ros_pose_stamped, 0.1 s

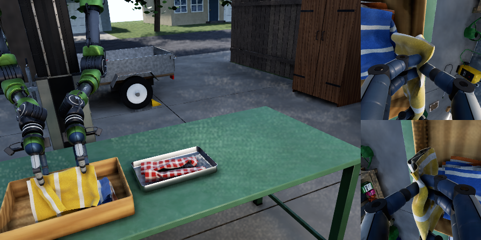R 703 -81 186, 44 1 -90, -90 -1 -44, 0, tips 0 -8 142, 12 8 144, -12 8 145. L 701 47 191, 47 1 -88, 88 0 47, 0, tips 0 6 142, 12 -7 145, -12 -8 145. Base. Camera 1540 80 673, -86 33 -39, 37 93 -5
right_pose: {position: {x: 0.7031, y: -0.0811, z: 0.1855}, orientation: {x: -0.693, y: 0.686, z: -0.157, w: 0.160}}
right_gripper: {position: 0.0000}
right_thumb: {thumb_x: 0.0000, thumb_y: -0.0078, thumb_z: 0.1421}
right_index: {index_x: 0.0115, index_y: 0.0083, index_z: 0.1444}
right_middle: {middle_x: -0.0115, middle_y: 0.0083, middle_z: 0.1452}
left_pose: {position: {x: 0.7013, y: 0.0468, z: 0.1911}, orientation: {x: 0.684, y: 0.687, z: 0.175, w: 0.171}}
left_gripper: {position: 0.0000}
left_thumb: {thumb_x: 0.0000, thumb_y: 0.0056, thumb_z: 0.1422}
left_index: {index_x: 0.0115, index_y: -0.0073, index_z: 0.1450}
left_middle: {middle_x: -0.0115, middle_y: -0.0081, middle_z: 0.1450}
base: {forward: 0.0000, left: 0.0000, turn_left: 0.000}

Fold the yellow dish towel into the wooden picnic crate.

right_pose: {position: {x: 0.7024, y: -0.0820, z: 0.1756}, orientation: {x: -0.688, y: 0.686, z: -0.169, w: 0.168}}
right_thumb: {thumb_x: 0.0000, thumb_y: 0.0012, thumb_z: 0.1381}
right_index: {index_x: 0.0115, index_y: 0.0010, index_z: 0.1415}
right_middle: {middle_x: -0.0115, middle_y: -0.0002, middle_z: 0.1417}
left_pose: {position: {x: 0.7006, y: 0.0471, z: 0.1823}, orientation: {x: 0.681, y: 0.685, z: 0.184, w: 0.182}}
left_thumb: {thumb_x: 0.0000, thumb_y: -0.0034, thumb_z: 0.1380}
left_index: {index_x: 0.0115, index_y: 0.0016, index_z: 0.1411}
left_middle: {middle_x: -0.0115, middle_y: 0.0008, middle_z: 0.1410}
base: {forward: 0.0000, left: -0.0001, turn_left: 0.000}
